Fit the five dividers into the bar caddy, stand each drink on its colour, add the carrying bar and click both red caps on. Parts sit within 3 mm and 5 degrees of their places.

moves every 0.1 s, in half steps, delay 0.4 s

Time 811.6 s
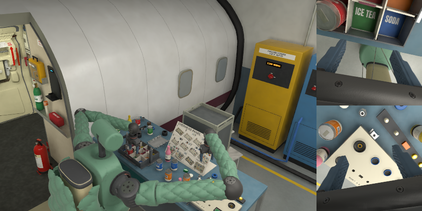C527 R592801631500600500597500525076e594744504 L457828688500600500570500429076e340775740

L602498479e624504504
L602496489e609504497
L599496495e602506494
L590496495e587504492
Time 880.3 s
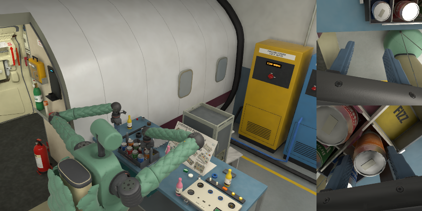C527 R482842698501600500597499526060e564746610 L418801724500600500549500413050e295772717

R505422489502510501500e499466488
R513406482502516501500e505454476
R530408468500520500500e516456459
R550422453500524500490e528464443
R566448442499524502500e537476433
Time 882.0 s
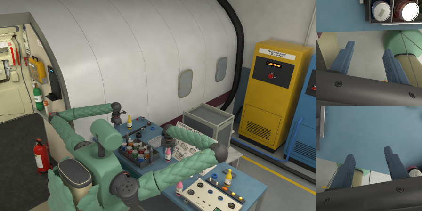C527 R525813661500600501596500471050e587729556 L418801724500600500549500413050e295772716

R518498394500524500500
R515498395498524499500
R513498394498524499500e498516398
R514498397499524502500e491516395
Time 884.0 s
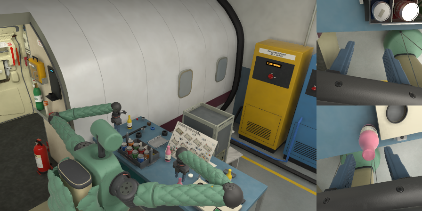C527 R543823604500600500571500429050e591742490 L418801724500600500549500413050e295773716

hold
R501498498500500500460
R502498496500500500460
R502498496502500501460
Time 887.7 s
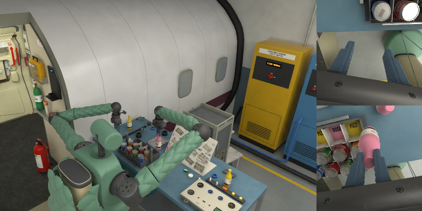C527 R504795702500600500571500429016e566717590 L418801724500600500549500413050e295772716

R459514547
R475516530
R490508513
hold
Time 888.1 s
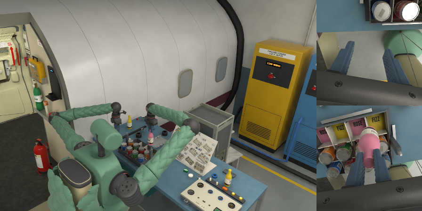C527 R488797717500600500571500429016e553718608 L418801724500600500549500413050e295772717

R500494496
hold
R499500497
R501514498
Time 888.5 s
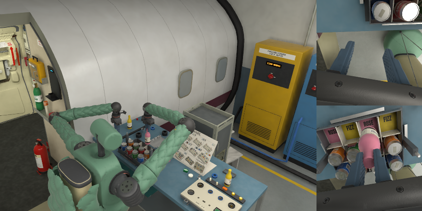C527 R483800724500600500571500429016e547721615 L418801724500600500549500413050e296772717

R501532498
R502550496e496534523
R502562496e495538524
R499564497e497544525
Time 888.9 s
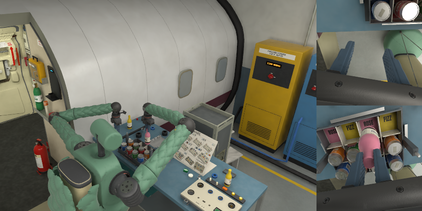C527 R483801723500600500571500429016e547722616 L418801724500600500549500413050e296772717

R498566495e497548525
R500550496e494538522
R500534496
R499520497
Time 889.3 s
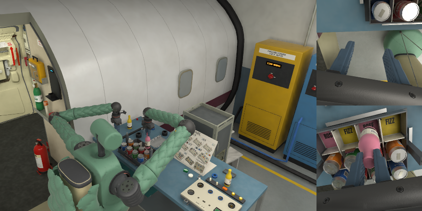C527 R483813724500600500571500429016e548726618 L418801724500600500549500413050e296772717

R499510497500502500517
hold
hold
hold
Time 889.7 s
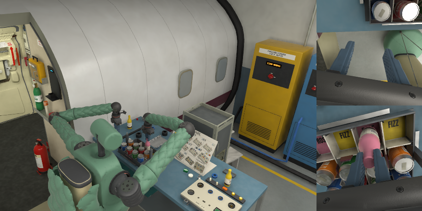C527 R483825724500600500571500429016e548732620 L418801724500600500549500413050e296772717

hold
hold
R500474496
R505450494
R527436479e512478479
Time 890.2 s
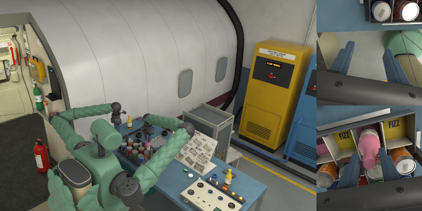C527 R483826724500600500570500429033e548733621 L418801724500600500549500413050e296772717

R553440461e529476460
R574456448e546486448
R588476441500500500517e553496441
R594490439e554504439
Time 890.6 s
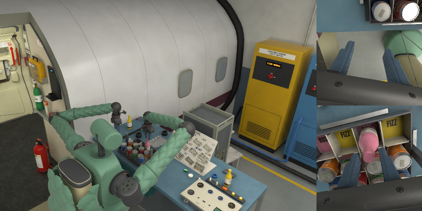C527 R484819723500600500570500429033e549731619 L418801724500600500549500413050e296772717

R588496441e551512442
R588498441e549512441
R589498440e548514438
R589498440e544512437
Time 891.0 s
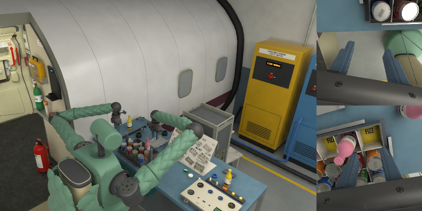C527 R501811712500600500570500429047e559725605 L418801724500600500549500413050e296772717

R589498440e540512437
R593498437e539514434
R589500440e535518437
R591498440e534518436
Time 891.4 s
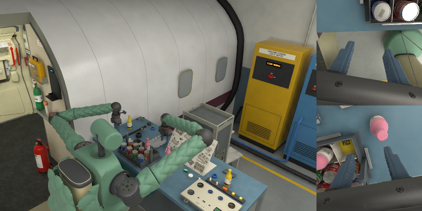C527 R521811700500600500570500429050e572726589 L418801724500600500549500413050e295772716

R589498440e530518439
R590498438e527516436
R589500440e524518438
R590498442e523522440
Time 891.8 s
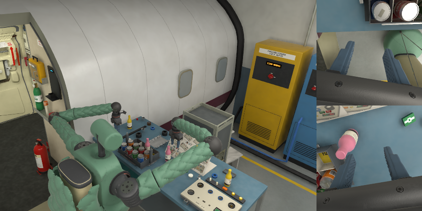C527 R541812687500600500570500429050e581727571 L418801724500600500549500413050e295772716

R591498440e520520441
R590498438e517518444
R589498440e514518445
R591498440e513520449
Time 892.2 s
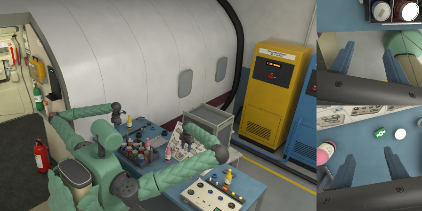C527 R562812674500600500570500429050e588730554 L418801724500600500549500413050e295772716

R589498440e510520450
R589498440e508520453
R589498440e507520455
R589498440e507520461
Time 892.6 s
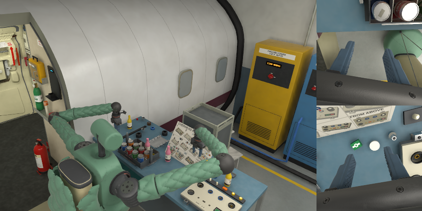C527 R582812661500600500570500429050e592733538 L418801724500600500549500413050e295772716

R592500439e506520463
R592500439e504518467
R589498440e504518473
R586498442e502516477
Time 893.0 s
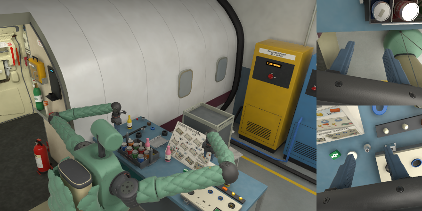C527 R602812648500600500570500429050e594736524 L418801724500600500549500413050e295772716

R580500446e502516481
R563498458e503514493
R545498468e503512499
R524498482
